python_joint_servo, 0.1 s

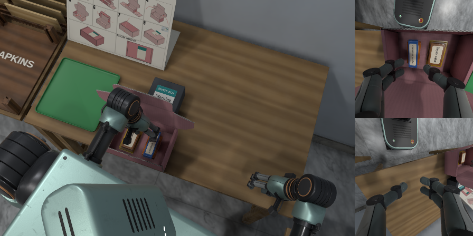R joints -7 18 116 44 -102 -76, 369 -205 183, 0 43 -91, -1 91 43, 26, tips 0 -22 145, 12 21 146, -12 21 147. L joints -11 0 114 10 -100 -79, 360 198 123, 3 -16 -99, -16 97 -17, 39, tips 0 28 145, 12 -28 146, -12 -27 146. Torso joints 865. Base. Camera 73 -88 1279, 31 18 -93, 49 -87 0
right.servo_j([-0.128, 0.317, 2.026, 0.774, -1.788, -1.321])
right.gripper.move(0.026)
right.move_thumb(0.000, -0.022, 0.145)
right.move_index(0.012, 0.021, 0.146)
right.move_middle(-0.012, 0.021, 0.147)
left.servo_j([-0.199, 0.005, 1.991, 0.175, -1.753, -1.371])
left.gripper.move(0.039)
left.move_thumb(0.000, 0.028, 0.145)
left.move_index(0.012, -0.028, 0.146)
left.move_middle(-0.012, -0.027, 0.146)
torso.move(0.865)
base.move(0.000, 0.000, 0.000)

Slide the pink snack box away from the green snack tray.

right.servo_j([-0.128, 0.317, 2.027, 0.774, -1.788, -1.321])
right.move_index(0.012, 0.021, 0.147)
left.servo_j([-0.247, 0.309, 2.001, 0.547, -1.655, -1.247])
left.move_thumb(0.000, 0.028, 0.146)
